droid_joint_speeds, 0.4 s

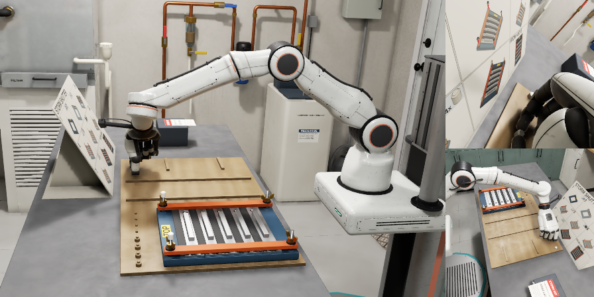R joints 3 50 65 -64 81 80, 766 -172 5, 0 -1 -100, 0 -100 1, 0, tips 25 52 154, 27 80 155, 9 62 96, -14 57 86, -30 57 77. Torso joints 475. Base. Camera 796 1361 645, -19 -92 -34, -98 18 5

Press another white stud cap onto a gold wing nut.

[0.00, -0.04, 0.01, 0.00, 0.02, -0.02, 1.00, 0.000, 0.000, 0.000, 0.000, 0.000, 0.000, 0.000, 0.001, -0.010, -0.003, 0.003, -0.009, -0.002, 0.003, -0.008, 0.000, 0.000, 0.000, 0.000]
